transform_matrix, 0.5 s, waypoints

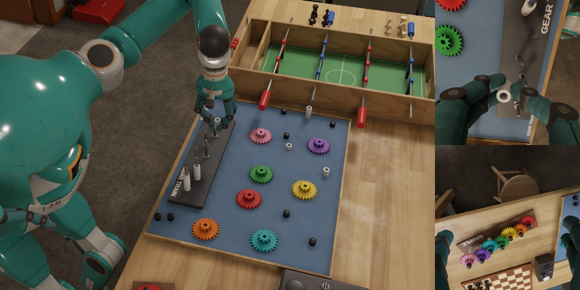R 333 -250 251, 16 23 -96, -17 96 20, 126, tips 0 -75 146, 12 74 147, -12 74 147. L 365 324 136, 1 1 -100, -95 -33 -2, 5, tips 0 11 146, 12 -10 147, -12 -12 147. Base. Camera 855 -462 952, -38 61 -70, 85 53 0
right matrix: -0.972 -0.169 0.162 0.333 -0.129 0.965 0.230 -0.250 -0.195 0.202 -0.960 0.251; gripper: 0.126; thumb: 0.000 -0.075 0.146; index: 0.012 0.074 0.147; middle: -0.012 0.074 0.147
left matrix: 0.325 -0.946 0.014 0.365 -0.946 -0.325 0.011 0.324 -0.006 -0.017 -1.000 0.136; gripper: 0.005; thumb: 0.000 0.011 0.146; index: 0.012 -0.010 0.147; middle: -0.012 -0.012 0.147
base: 0.000 0.000 0.000

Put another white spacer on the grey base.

right matrix: -0.972 -0.169 0.162 0.333 -0.129 0.965 0.230 -0.250 -0.195 0.203 -0.960 0.251
left matrix: 0.290 -0.957 0.011 0.349 -0.957 -0.290 0.000 0.298 0.003 -0.010 -1.000 0.116; gripper: 0.000; thumb: 0.000 0.007 0.145; index: 0.012 -0.006 0.146; middle: -0.012 -0.010 0.146
